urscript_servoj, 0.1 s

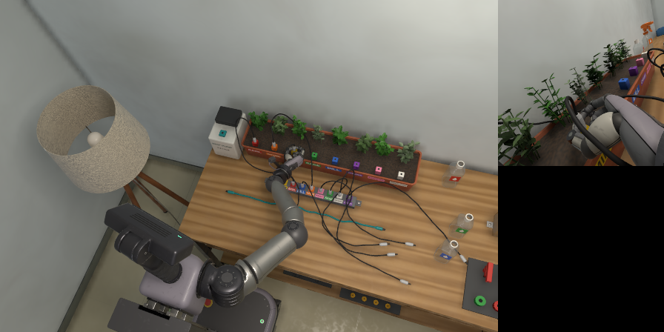R joints 70 34 77 71 -12 53 16, 708 -161 927, 87 40 -28, 41 -91 -4, 0, tips 18 31 88, 16 49 91, 5 38 53, -8 36 47. Torso joints 822. Base. Camera -77 -475 2460, 38 27 -89, 32 -94 -15
servoj([1.2284, 0.5914, 1.3460, 1.2420, -0.2059, 0.9216, 0.2764])
rq_move(255)
set_thumb([0.018, 0.031, 0.088])
set_index([0.016, 0.049, 0.091])
set_middle([0.005, 0.038, 0.053])
set_ring([-0.008, 0.036, 0.047])
set_torso([0.822])
set_base([0.000, 0.000, 0.0000])

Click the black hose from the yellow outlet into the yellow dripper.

servoj([1.1969, 0.5625, 1.3349, 1.2032, -0.2213, 0.9198, 0.3013])
set_thumb([0.019, 0.054, 0.071])
set_index([0.022, 0.025, 0.070])
set_middle([0.005, 0.038, 0.052])
set_torso([0.821])
